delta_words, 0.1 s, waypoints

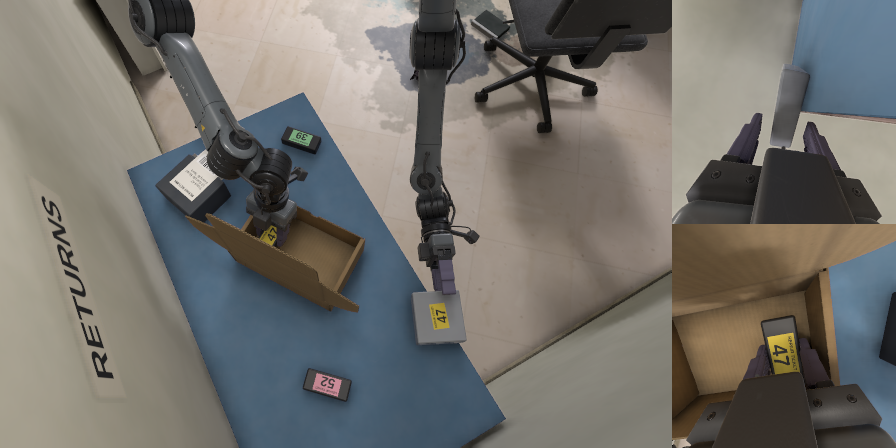R -159 934 345, -13 96 -23, -88 0 47, 43. L 225 972 218, 5 0 -100, 0 100 0, 60. Camera 988, -1 93 37, 100 2 0

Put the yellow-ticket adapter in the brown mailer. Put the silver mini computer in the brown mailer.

R down 25 tipaway 0 close 10 L right 1 down 1 near 16 tipaway 1 tipleft 1
